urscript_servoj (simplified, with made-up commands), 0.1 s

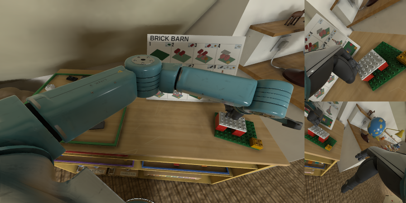R joints 19 82 27 138 78 -88 44, 455 -355 199, 0 0 -100, 100 0 0, 96, tips 15 -12 123, 21 106 124, 4 106 125. L joints 101 -3 -86 81 44 -94 91, 603 -71 78, 0 0 -100, -98 -19 0, 0, tips 21 -44 81, 18 -48 125, 6 -43 75. Torso joints 111. Base. Head 32 49. Camera 230 41 456, 56 35 -76, 53 -85 0
right: servoj([0.3370, 1.4254, 0.4659, 2.4031, 1.3547, -1.5314, 0.7594])
right: rq_move(0)
right: set_thumb([0.015, -0.012, 0.123])
right: set_index([0.021, 0.106, 0.124])
right: set_middle([0.004, 0.106, 0.125])
left: servoj([1.7679, -0.0475, -1.5065, 1.4096, 0.7740, -1.6470, 1.5961])
left: rq_move(255)
left: set_thumb([0.021, -0.044, 0.081])
left: set_index([0.018, -0.048, 0.125])
left: set_middle([0.006, -0.043, 0.075])
set_torso([0.111])
set_base([0.000, 0.000, 0.0000])
set_head([0.5593, 0.8559])

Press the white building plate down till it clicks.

left: servoj([1.7484, -0.0333, -1.5168, 1.4244, 0.7601, -1.6400, 1.6037])
left: set_thumb([0.021, -0.044, 0.080])
left: set_middle([0.006, -0.044, 0.075])
